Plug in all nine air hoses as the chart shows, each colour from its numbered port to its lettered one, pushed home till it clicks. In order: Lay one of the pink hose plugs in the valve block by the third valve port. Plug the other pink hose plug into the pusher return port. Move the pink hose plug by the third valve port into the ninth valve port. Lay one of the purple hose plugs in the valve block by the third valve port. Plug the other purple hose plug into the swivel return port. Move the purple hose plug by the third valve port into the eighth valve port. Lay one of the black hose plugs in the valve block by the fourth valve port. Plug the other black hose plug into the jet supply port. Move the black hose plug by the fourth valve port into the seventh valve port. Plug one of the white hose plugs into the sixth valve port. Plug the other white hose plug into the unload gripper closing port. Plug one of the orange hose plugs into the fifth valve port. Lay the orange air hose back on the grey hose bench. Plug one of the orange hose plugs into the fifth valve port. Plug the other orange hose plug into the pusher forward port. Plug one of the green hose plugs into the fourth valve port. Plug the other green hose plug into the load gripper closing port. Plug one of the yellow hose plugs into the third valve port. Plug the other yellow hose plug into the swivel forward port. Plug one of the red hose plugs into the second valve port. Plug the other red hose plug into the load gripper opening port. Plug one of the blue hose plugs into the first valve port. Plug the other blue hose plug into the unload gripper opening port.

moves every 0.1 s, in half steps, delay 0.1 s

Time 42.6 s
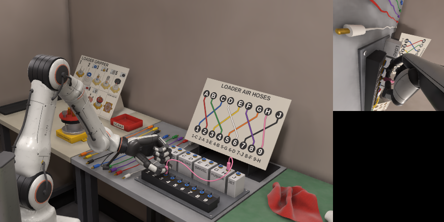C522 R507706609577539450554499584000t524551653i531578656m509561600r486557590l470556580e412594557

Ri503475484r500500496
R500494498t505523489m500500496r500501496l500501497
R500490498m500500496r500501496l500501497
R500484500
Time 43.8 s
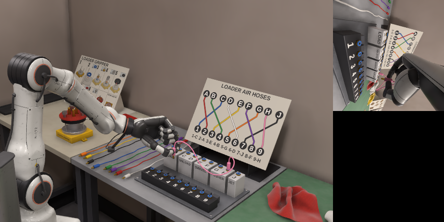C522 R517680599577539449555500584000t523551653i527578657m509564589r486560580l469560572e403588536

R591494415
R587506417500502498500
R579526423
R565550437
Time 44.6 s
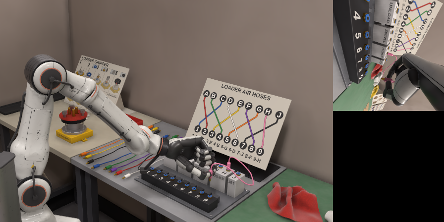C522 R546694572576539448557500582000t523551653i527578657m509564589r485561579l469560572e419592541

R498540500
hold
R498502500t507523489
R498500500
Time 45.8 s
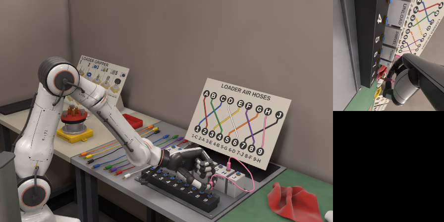C522 R546701572576539447557500582000t523551653i527578657m509564589r485561579l469560572e423593543

hold
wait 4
R500504500
R502508500
R502510500
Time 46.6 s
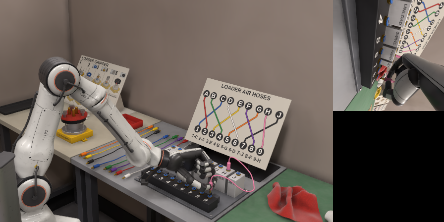C522 R546702573576539447557500582000t523551653i527578657m509564589r485561579l469560572e424593544

R502510500
R502508502
R502508500
R500510498t508522490i505475483
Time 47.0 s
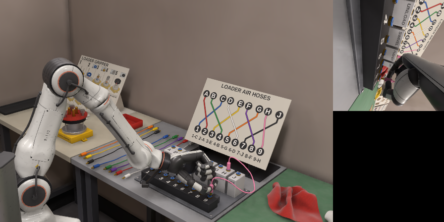C522 R547705573575539447557500582000t523551653i527578657m509564589r485561579l469560572e426594545

R498510498
hold
R500498500
hold
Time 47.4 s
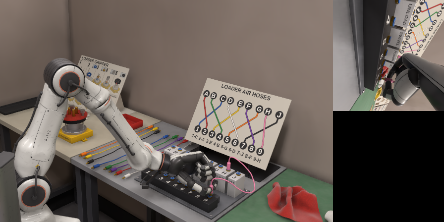C522 R547705573576539448557500582000t524551653i526578657m509564589r485561579l469560572e426594545

hold
hold
hold
hold
R498500500
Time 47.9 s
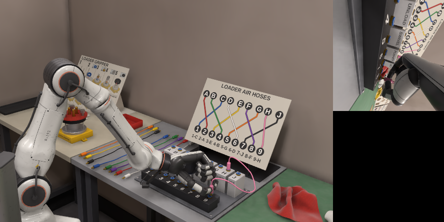C522 R547705573576539448557500582000t525551653i526578657m509564589r485561579l469560572e426594545

R498498500
R498496498
R496496498
R494498498
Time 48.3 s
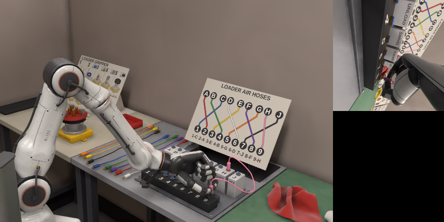C522 R547704573576539447557500582000t526551653i526578657m509564589r485561579l469560572e425594545

R494502498
R496508498
R498510498
R498510498
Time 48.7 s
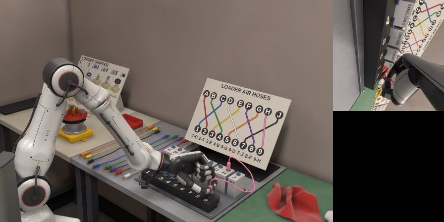C522 R546705572576539448557500582000t526551653i526578657m509564589r485561579l469560572e426594545

R498498498t504522490
hold
hold
hold
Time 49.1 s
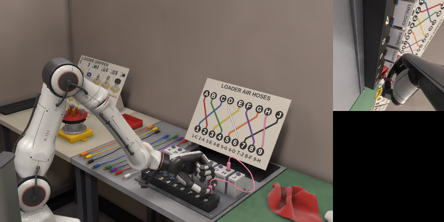C522 R546705572576539448557500582000t526551653i526578657m509564589r485561579l469560572e425594545

hold
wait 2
R500494500
R498494498
R496496496
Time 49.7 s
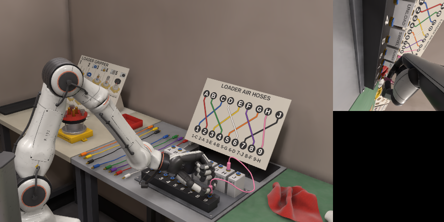C522 R546704572576539447557500582000t526551653i526578657m509564589r485561579l469560572e425594545

R496500496
R498504498
R500510498
R500508500
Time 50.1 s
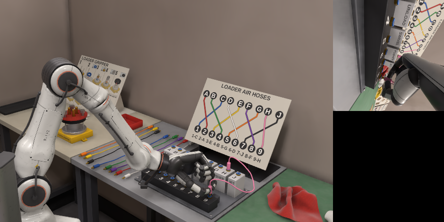C522 R546705572576539448557500582000t525551653i526578656m509564589r485561579l469560572e425594545

R498504500
hold
hold
hold
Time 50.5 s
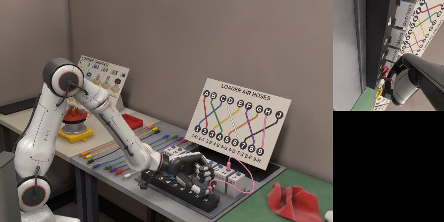C522 R545706572576539448557500582000t525551653i526578657m509564589r485561579l469560572e425594545

hold
R500502498
R500506498498500500500
R500508498496500502500
R498512496t504522490i506475482
R496516496
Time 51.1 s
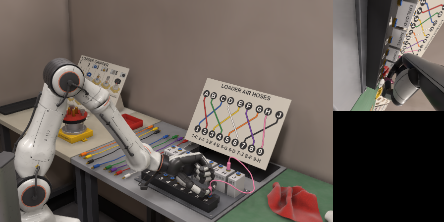C522 R546706572575539447557502582000t525551653i526578656m509564589r485561579l469560572e426594545

R496518496
R496518496
R496522494
R494524494
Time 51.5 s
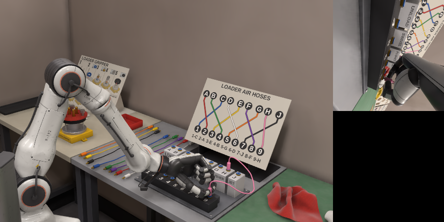C522 R546707572576539447557501582000t524551653i526579656m509564589r485561579l469560572e427595546

R494528492t504523488i505476484
R494528492
R492526492
hold
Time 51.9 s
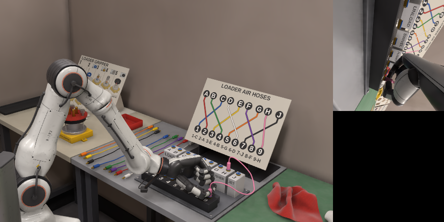C522 R546709572576539447557501582000t522552652i526579656m509564589r485561579l469560572e428595547

hold
R496510496t506520490i505477486
R498500500t503509496i502489494
R500498500t499500500i501500500
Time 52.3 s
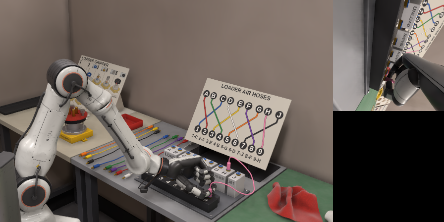C522 R546709572575539447557501582000t522552652i526579657m509564589r485561579l469560572e427595546

R496496500t499500500i500501500
R482480508500496498500t500499500i500501500
R464462520504492496500t500499499i500501499
R444454535506486504500t500496499i500503499
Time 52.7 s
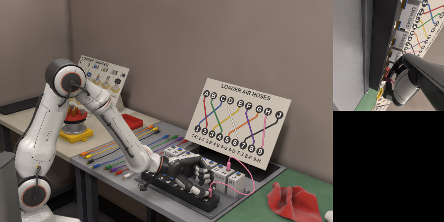C522 R543706574577539449555501583002t522550653i526581657m509564589r485561579l469560572e423593544

R433462545508482514500t501496501i499506500m500498507r500498506l501498505
R425474551506478520500t502498502i499505500m500497510r500498505l500498504
R423488553506476526500t502499502m500498511r501497509l500497508
R425494553504474530500t502500501m500500508r501500505l500499505
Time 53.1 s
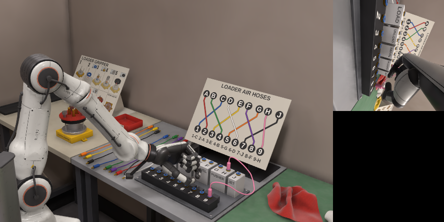C522 R528700585579549462542502591007t523546654i525587657m509562598r486559584l469558576e406589535

R429494551504474532500m500500503r500501505l500501504
R433494549502474532500m499500503r499500503l501500502
R433494549502472532500m499500503r499500503l501500502
R437494547500472532500r500499502
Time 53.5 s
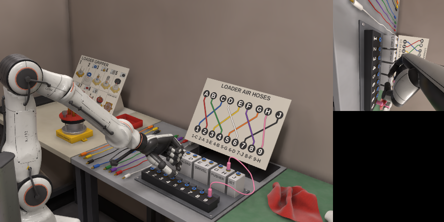C522 R512700596572566478523508597007t524546654i525588657m509561604r486559591l469557582e397588528

R439492547498472534500r500499502l501499502
R439490549496470536500
R441492549496470536500r500499501
R443494547494472536500l500500501
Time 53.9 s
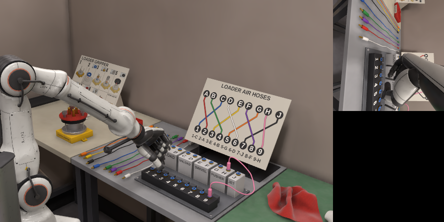C522 R498700607558581490499513599008t524546654i525588657m508561605r486558593l470556584e396588527

R445496547492470536500
R447498545492470536500
R447498547492470536500
R447500547492470536500
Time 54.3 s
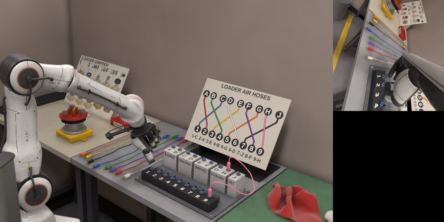C522 R485700617538592495473516595008t524546654i525588657m508561605r486557594l469556585e404588533

R445502549490470538500
R445504549490472538500
R445506551488472538500
R443512551488470536500
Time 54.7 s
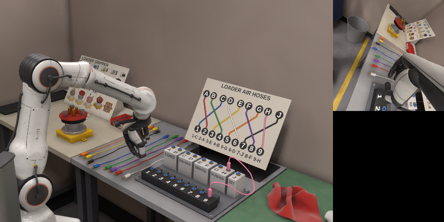C522 R472701628514599493449513585008t524546654i525588657m508561605r486557594l469556585e416592545

R441518553486470536500
R445534551484474538500
R453548545484480536500
R464562534484484532500
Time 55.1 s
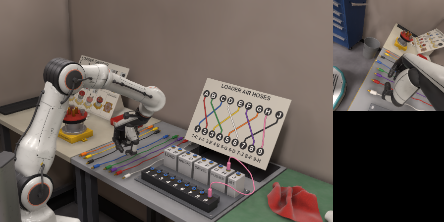C522 R459706638491598483430506571008t524546654i525588657m508561605r486557594l469556585e429601563

R476566522486490526500
R490558510490496516500
R494544504496500508500
R496524500498500504500
